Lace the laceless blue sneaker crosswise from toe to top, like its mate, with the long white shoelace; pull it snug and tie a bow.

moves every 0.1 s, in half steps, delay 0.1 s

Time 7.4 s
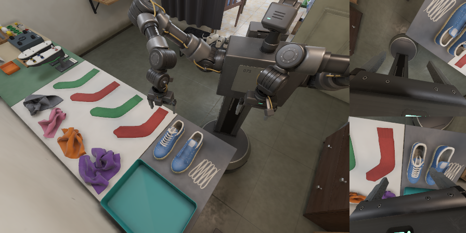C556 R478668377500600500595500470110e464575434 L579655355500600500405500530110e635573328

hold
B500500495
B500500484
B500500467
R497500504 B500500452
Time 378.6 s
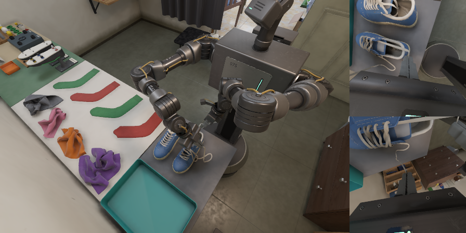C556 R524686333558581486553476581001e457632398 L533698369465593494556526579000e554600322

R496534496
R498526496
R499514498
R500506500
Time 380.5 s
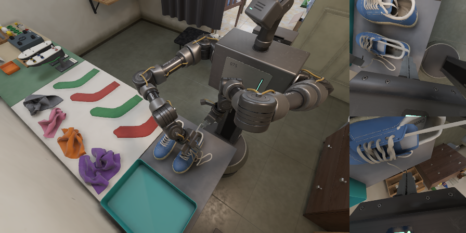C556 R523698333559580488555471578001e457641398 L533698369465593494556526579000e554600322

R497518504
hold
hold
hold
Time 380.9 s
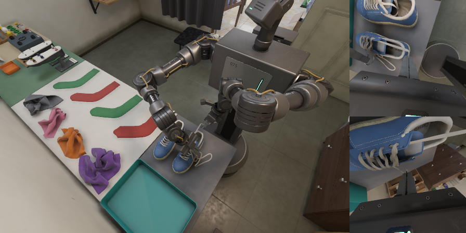C556 R522703333559580488555471578001e457643399 L533698369465593494556526579000e554600322

hold
hold
hold
hold
hold
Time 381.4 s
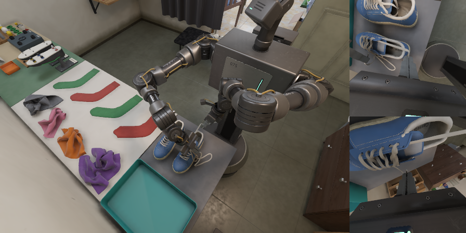C556 R522703333559580488555472578001e457643399 L533698369465593494556526579000e554600322

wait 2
R505494497
R508488494
R512482487501496502500
R515480481500492504500
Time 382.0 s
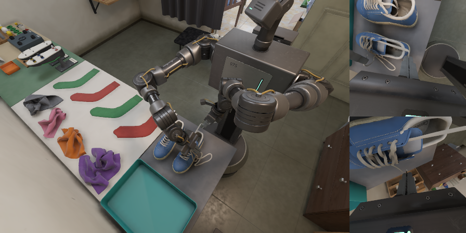C556 R523701333559580488555472578001e457643398 L533698369465593494556526579000e554600322

R515486472497482513500
R512494465494472519500
R505508457492462529500
R500520451490452534500e576436415
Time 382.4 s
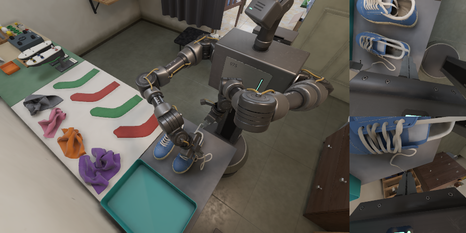C556 R525699327553585493546478586001e463637390 L533698369465593494556526579000e554600322

R496528446488446539500
R491532446489444541500
R491534446487442542500
R489536447487442542500
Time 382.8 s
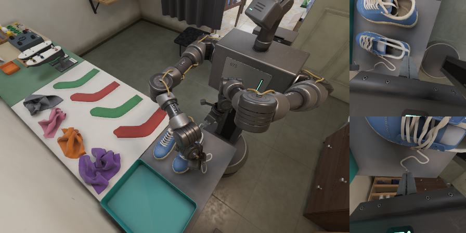C556 R524705317531595502516492598001e479626374 L533698369465593494556526579000e554600322

R489540452487446538500
R488544459490454534500 L500500500
R488552468493464526500
R487558475496476518500
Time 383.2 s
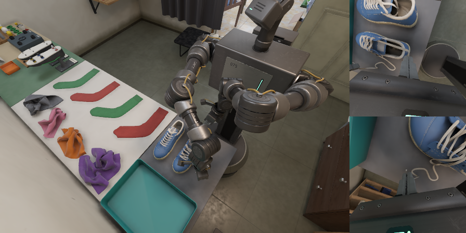C556 R522712308506600502482499598001e498623363 L533698369465593494556526579000e554600322

R486562485496486509500
R485560492
R482552496
R482542496
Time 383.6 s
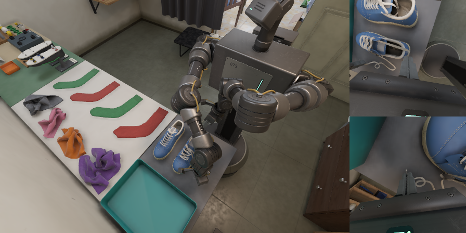C556 R519724305500600500474500596001e505629360 L533698369465593494556526579000e554600322

R480526496
R482516496
R485508496
R489504496500500500510
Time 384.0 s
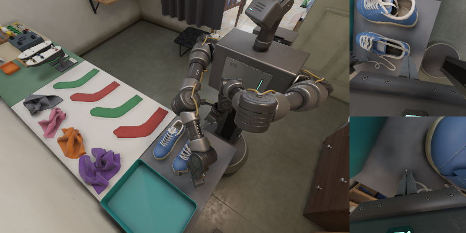C556 R516729304500600500474501596001e505634360 L533698369465593494556526579000e554600322

R495502498
hold
hold
hold
